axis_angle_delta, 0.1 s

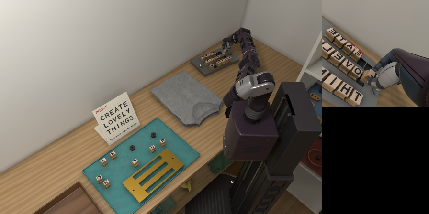R 7 -785 75, 0 0 -100, 55 -83 0, 7, tips 13 24 105, 14 50 106, 5 37 55, -8 36 48, -18 34 44. Base. Camera 384 696 1246, 1 -65 -76, -100 -3 1

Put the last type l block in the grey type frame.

position: 0.1 0.0 -1.7; gripper: 0.0; thumb: 0.1 0.9 -0.2; index: 0.0 -0.9 -0.3; middle: 0.0 0.0 0.0; ring: 0.0 0.0 0.0; little: 0.0 0.0 0.0
base: 0.0 0.0 0.0
